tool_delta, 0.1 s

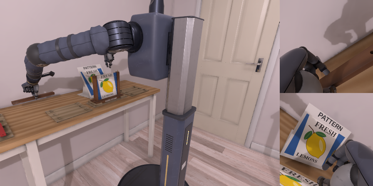R -222 177 1107, -3 100 8, -70 -8 71, 6, tips 15 32 124, 16 61 125, 6 44 74, -10 40 66, -21 39 59. L -693 361 956, -13 99 10, 78 16 -61, 13, tips 15 -27 125, 15 -66 126, 6 -44 67, -10 -41 60, -22 -41 54. Base. Camera 435, 1 33 95, 100 -2 0

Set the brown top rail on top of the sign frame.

R452504493502501499500t500500500i500500500m500500500r500500500l500500500 L523519461499501501487t501494498i501507499m500500500r500500500l500500500 B500500500
